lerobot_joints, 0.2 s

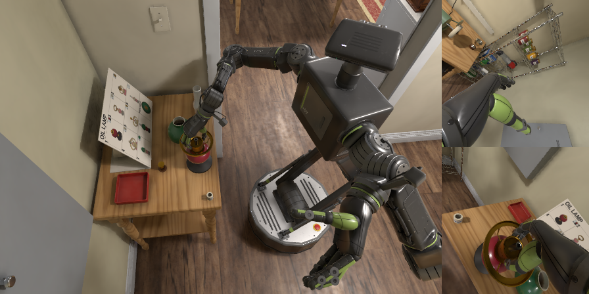R joints 57 50 -64 113 45 -71 46, 499 -180 171, -1 -1 -100, 97 23 -1, 52, tips 16 14 124, 24 81 125, 6 80 125, -10 43 56, -22 42 51. L joints 109 78 -52 118 -129 95 -26, 439 443 679, 99 -13 3, -13 -92 38, 96, tips 15 12 123, 21 -106 124, 4 -106 125, -13 -107 122, -28 -104 102. Torso joints 447. Base. Camera 611 519 1195, -17 -52 -84, -95 33 -2
{"right_j1.pos": 57.1, "right_j2.pos": 50.3, "right_j3.pos": -63.9, "right_j4.pos": 113.3, "right_j5.pos": 45.2, "right_j6.pos": -71.4, "right_j7.pos": 46.2, "right_grip.pos": 54, "right_thumb_x.pos": 16.1, "right_thumb_y.pos": 13.8, "right_thumb_z.pos": 124.3, "right_index_x.pos": 24.3, "right_index_y.pos": 81.1, "right_index_z.pos": 125.5, "right_middle_x.pos": 6.0, "right_middle_y.pos": 80.2, "right_middle_z.pos": 124.9, "right_ring_x.pos": -10.2, "right_ring_y.pos": 42.6, "right_ring_z.pos": 55.6, "right_little_x.pos": -22.0, "right_little_y.pos": 41.7, "right_little_z.pos": 50.8, "left_j1.pos": 109.1, "left_j2.pos": 77.7, "left_j3.pos": -51.8, "left_j4.pos": 117.8, "left_j5.pos": -129.1, "left_j6.pos": 95.4, "left_j7.pos": -25.8, "left_grip.pos": 100, "left_thumb_x.pos": 15.0, "left_thumb_y.pos": 12.0, "left_thumb_z.pos": 123.1, "left_index_x.pos": 21.1, "left_index_y.pos": -105.7, "left_index_z.pos": 124.2, "left_middle_x.pos": 3.9, "left_middle_y.pos": -106.2, "left_middle_z.pos": 125.3, "left_ring_x.pos": -12.6, "left_ring_y.pos": -106.9, "left_ring_z.pos": 121.5, "left_little_x.pos": -28.2, "left_little_y.pos": -104.4, "left_little_z.pos": 102.2, "t1.pos": 446.9, "forward.pos": 0.0, "left.pos": 0.0, "turn_left.pos": 0.0}

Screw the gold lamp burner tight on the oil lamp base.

{"right_j1.pos": 56.1, "right_j2.pos": 42.8, "right_j3.pos": -63.6, "right_j4.pos": 114.2, "right_j5.pos": 32.5, "right_j6.pos": -91.1, "right_j7.pos": 72.2, "right_grip.pos": 39, "right_thumb_x.pos": 16.1, "right_thumb_y.pos": 35.0, "right_thumb_z.pos": 121.3, "right_index_x.pos": 22.8, "right_index_y.pos": 68.8, "right_index_z.pos": 124.3, "right_middle_x.pos": 6.4, "right_middle_y.pos": 68.4, "right_middle_z.pos": 123.0, "right_ring_x.pos": -10.3, "right_ring_y.pos": 42.8, "right_ring_z.pos": 55.3, "right_little_x.pos": -21.6, "right_little_y.pos": 41.7, "right_little_z.pos": 50.8, "left_j1.pos": 109.1, "left_j2.pos": 77.6, "left_j3.pos": -51.8, "left_j4.pos": 117.7, "left_j5.pos": -129.1, "left_j6.pos": 95.4, "left_j7.pos": -25.8, "left_grip.pos": 100, "left_thumb_x.pos": 15.0, "left_thumb_y.pos": 11.9, "left_thumb_z.pos": 123.1, "left_index_x.pos": 21.1, "left_index_y.pos": -105.6, "left_index_z.pos": 124.2, "left_middle_x.pos": 3.9, "left_middle_y.pos": -106.2, "left_middle_z.pos": 125.3, "left_ring_x.pos": -12.6, "left_ring_y.pos": -106.9, "left_ring_z.pos": 121.5, "left_little_x.pos": -28.2, "left_little_y.pos": -104.4, "left_little_z.pos": 102.2, "t1.pos": 446.8, "forward.pos": -0.2, "left.pos": -0.2, "turn_left.pos": 0.0}
